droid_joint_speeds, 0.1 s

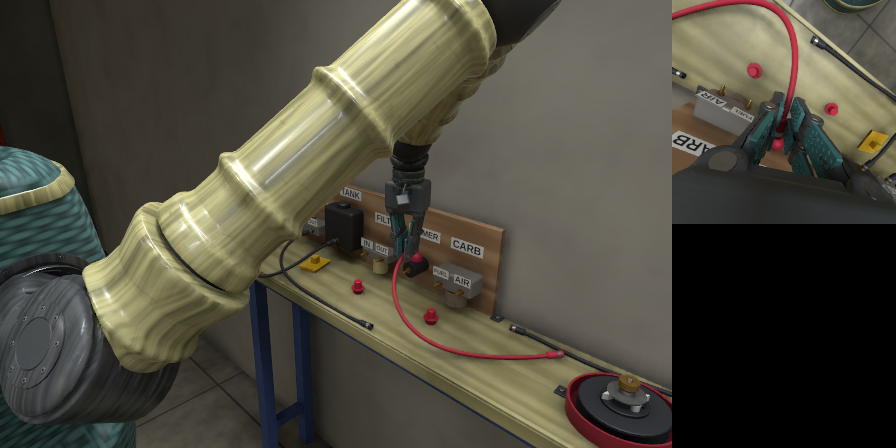R joints 142 34 27 107 -53 -58 38, 722 -260 152, 2 0 -100, 0 100 0, 12. Torso joints 535. Camera -135 -634 565, 79 50 -36, 53 -85 -2

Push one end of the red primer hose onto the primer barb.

[-0.20, -0.23, -0.11, 0.04, 0.04, 0.35, 0.65, 1.00, 0.000]
